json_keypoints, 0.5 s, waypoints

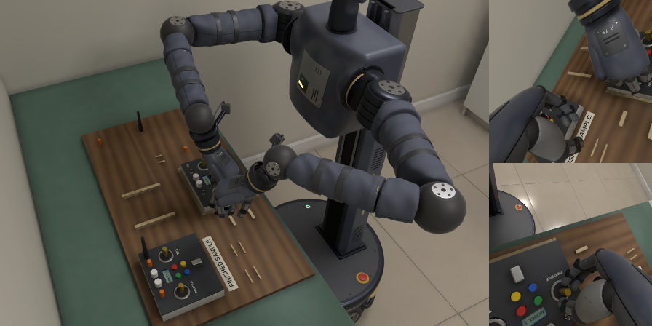R 424 57 73, 16 -26 -95, -51 80 -31, 17, tips 15 31 124, 24 63 125, 6 63 125, -10 41 66, -22 39 59. L 456 214 138, 0 0 -100, -81 59 0, 23, tips 15 -28 125, 23 -66 126, 7 -66 125, -10 -40 66, -22 -39 60. Base. Camera 764 894 1018, -32 -64 -69, -90 44 1
{"right": {"points": [404.3, 88.8, 187.1, 433.3, 42.3, 78.8, 414.7, 71.8, 67.3], "thumb": [15.2, 31.1, 124.3], "index": [24.0, 62.5, 125.4], "middle": [6.1, 63.0, 125.0], "ring": [-9.7, 40.7, 66.4], "little": [-21.7, 38.8, 59.4]}, "left": {"points": [455.6, 213.7, 257.8, 438.9, 226.7, 137.8, 473.2, 201.5, 137.9], "thumb": [14.5, -28.2, 124.7], "index": [23.3, -65.7, 126.0], "middle": [6.7, -65.9, 125.5], "ring": [-9.7, -40.2, 66.2], "little": [-21.5, -39.4, 59.8]}, "base": [0.0, 0.0, 0.000]}

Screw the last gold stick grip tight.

{"right": {"points": [387.0, 53.9, 187.2, 441.1, 58.7, 78.7, 406.7, 55.5, 67.4], "thumb": [15.4, 30.9, 124.4], "index": [24.0, 61.9, 125.4], "middle": [6.0, 62.7, 125.8], "ring": [-9.7, 40.7, 66.5], "little": [-21.3, 38.9, 58.7]}, "left": {"points": [455.5, 213.7, 258.5, 438.9, 226.7, 138.5, 473.1, 201.5, 138.6], "thumb": [14.5, -28.3, 124.7], "index": [23.3, -66.4, 126.1], "middle": [6.6, -66.8, 125.5], "ring": [-9.8, -40.2, 65.6], "little": [-21.3, -39.5, 59.8]}}
